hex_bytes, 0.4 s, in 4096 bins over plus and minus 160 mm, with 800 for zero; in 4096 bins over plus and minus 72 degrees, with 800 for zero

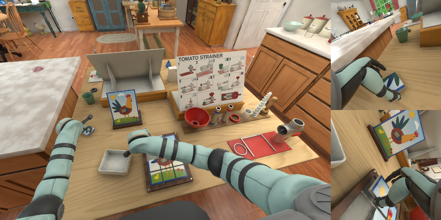R -71 599 352, 29 95 7, -23 -1 97, 31, tips 13 9 104, 13 69 105, 5 38 53. L -428 610 436, 18 93 33, 87 0 -49, 46, tips 13 1 104, 13 -79 105, 5 -36 62. Base. Camera 645, 1 72 69, 100 -1 0

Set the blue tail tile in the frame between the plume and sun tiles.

82E7FF89D7E48067FBCBE8008008008008008008008008007B98018C380080080097480077D80080088C800800800800800800800
